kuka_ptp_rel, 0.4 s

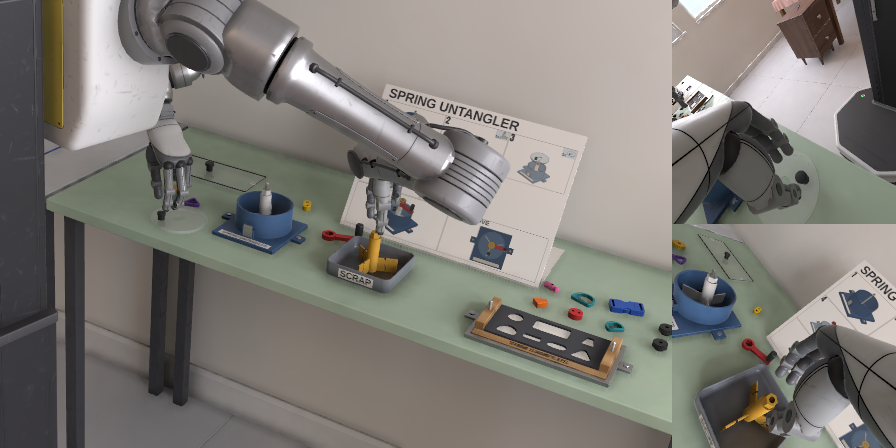R joints 34 60 -65 113 38 -39 29, 578 -221 111, 2 1 -100, 75 66 3, 42, tips 14 22 134, 26 80 135, 7 80 135, -11 43 71. L joints 90 37 -141 100 -147 -18 -152, 417 167 55, 0 0 -100, 27 96 0, 36, tips 14 -25 134, 26 -77 135, 6 -77 136, -11 -44 71. Torso joints 847. Base. Camera -844 -1128 930, 73 51 -45, 61 -78 11

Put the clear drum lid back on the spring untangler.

R: PTP_REL {A1 0.05, A2 -0.01, A3 -0.04, A4 -0.13, A5 0.14, A6 0.11, A7 -0.10}
R: GRIP(42.4)
L: PTP_REL {A1 -1.94, A2 -1.23, A3 0.18, A4 -2.09, A5 -1.02, A6 -0.50, A7 -0.25}
L: GRIP(27.7)
L: SET_thumb({thumb_x 1.1, thumb_y -4.9, thumb_z 0.0})
L: SET_index({index_x 0.0, index_y 4.9, index_z 0.0})
L: SET_middle({middle_x 0.0, middle_y 5.9, middle_z 0.1})
